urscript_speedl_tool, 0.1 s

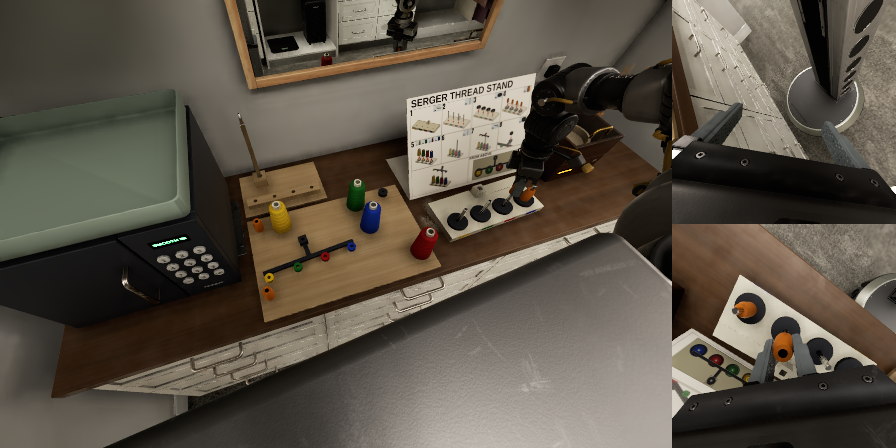R 507 607 512, 16 98 -7, -41 0 -91, 24. L -214 711 -77, 65 75 17, -39 51 -77, 110. Base. Head -22 57. Camera 1620, 0 84 54, 100 0 0

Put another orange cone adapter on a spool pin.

speedl(in_tool([-0.002, 0.002, 0.024, 0.00, 0.00, 0.00]), a=5) # right
rq_move(254) # right
speedl(in_tool([0.000, 0.000, 0.000, 0.00, 0.00, 0.00]), a=5) # left
rq_move(0) # left
set_base([0.000, 0.000, 0.00])
set_head([0.00, 0.00])
